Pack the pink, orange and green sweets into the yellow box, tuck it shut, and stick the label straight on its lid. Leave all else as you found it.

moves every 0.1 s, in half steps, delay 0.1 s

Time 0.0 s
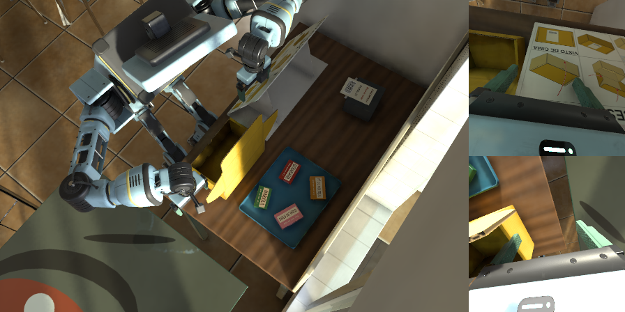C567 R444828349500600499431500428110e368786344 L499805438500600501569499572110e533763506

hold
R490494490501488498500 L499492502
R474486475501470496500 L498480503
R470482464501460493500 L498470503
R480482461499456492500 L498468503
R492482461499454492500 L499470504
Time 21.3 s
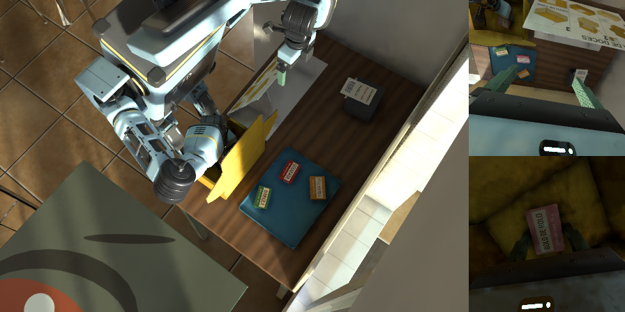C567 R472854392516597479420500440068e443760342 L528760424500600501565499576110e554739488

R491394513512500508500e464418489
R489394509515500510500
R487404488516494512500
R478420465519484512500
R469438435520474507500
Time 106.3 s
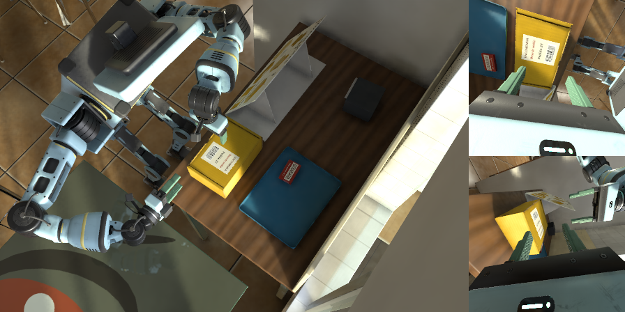C567 R435815362558514580508401512060e328794327 L464802394500600500419500559080e483759468

hold
hold
hold
hold
hold
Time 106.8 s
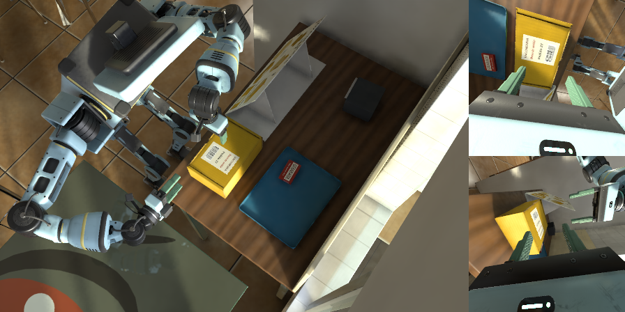C567 R435815362558514580508401512060e328794327 L464802394500600500419500559080e483759468

done
